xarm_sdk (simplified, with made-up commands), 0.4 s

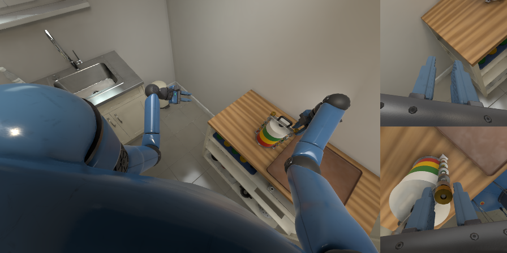R 652 -358 1111, 0 0 -100, -91 -40 0, 30. L 603 265 1139, 60 -63 -50, -78 -32 -53, 26. Base. Camera 92 28 1754, 46 21 -86, 41 -91 0
right.set_servo_cartesian([651.5, -357.6, 1111.1, 179.8, 0.1, -66.1])
right.set_gripper_position(273)
left.set_servo_cartesian([602.8, 265.0, 1139.1, -133.3, -43.2, -103.5])
left.set_gripper_position(233)
base.move(0.0, 0.0, 0.0)

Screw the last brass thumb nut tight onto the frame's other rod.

right.set_servo_cartesian([651.3, -358.1, 1111.1, 179.8, 0.1, -26.5])
right.set_gripper_position(2)
left.set_servo_cartesian([602.7, 265.0, 1139.2, -133.3, -43.2, -103.5])
base.move(0.1, 0.0, 0.0)
